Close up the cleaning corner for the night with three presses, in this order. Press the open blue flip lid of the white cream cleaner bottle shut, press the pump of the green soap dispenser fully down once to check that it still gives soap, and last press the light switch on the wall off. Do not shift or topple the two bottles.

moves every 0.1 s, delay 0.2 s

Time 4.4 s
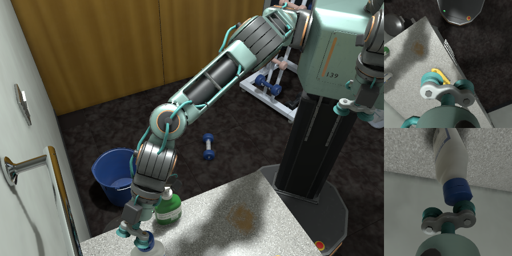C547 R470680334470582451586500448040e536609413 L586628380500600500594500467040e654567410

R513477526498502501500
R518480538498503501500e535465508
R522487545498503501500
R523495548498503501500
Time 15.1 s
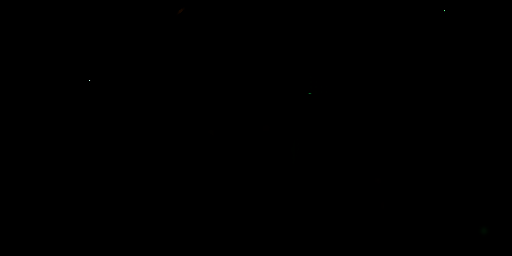C547 R410659434411521458543500410040e509588451 L586628380500600500594500467040e654567410

done
